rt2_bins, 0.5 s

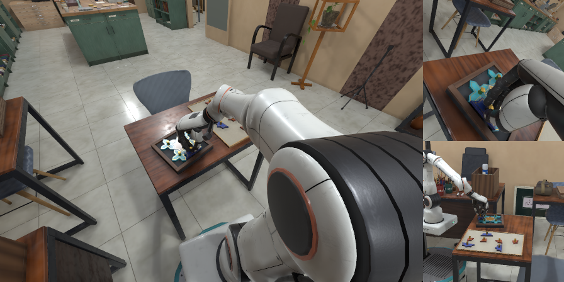R 485 30 73, 2 2 -100, 73 68 2, 4, tips 21 54 176, 33 79 178, 9 79 178, -14 57 89, -30 56 81. Base. Camera 15 126 612, 64 -26 -73, -37 -93 0

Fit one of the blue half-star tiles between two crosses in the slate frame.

0 129 127 127 128 128 128 255 128 128 128 128 128 128 128 128 128 128 128 128 128 128 128 128 128 128
